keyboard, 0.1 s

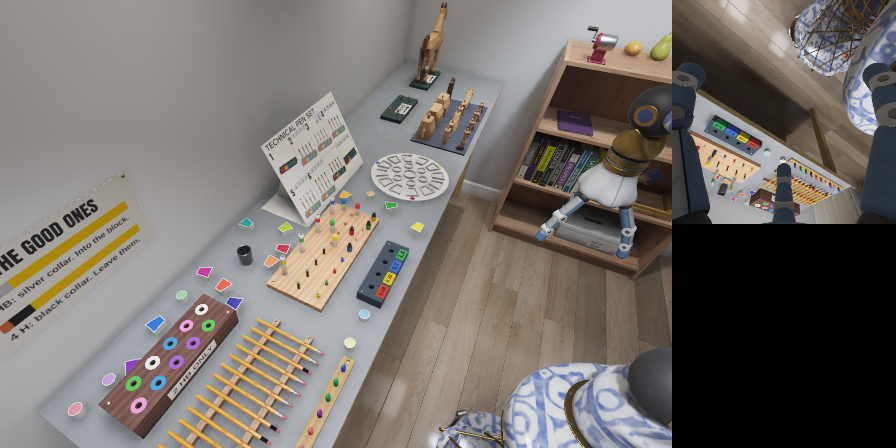R 489 504 502, 0 100 0, -30 0 -95, 142, tips 0 -82 147, 71 41 147, -71 41 147. Base. Camera 822, 1 70 71, 100 -2 0

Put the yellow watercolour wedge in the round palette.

> a1 f1 w2 x2 thumb 0 6 0 index -5 -3 0 middle 5 -3 0
